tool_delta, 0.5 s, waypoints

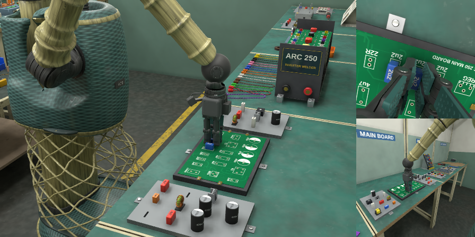R 108 611 1138, 0 100 0, 38 0 92, 11. Base. Camera 639, 0 43 90, 100 0 0

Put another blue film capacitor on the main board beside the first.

R500500500500500500512 B500500500
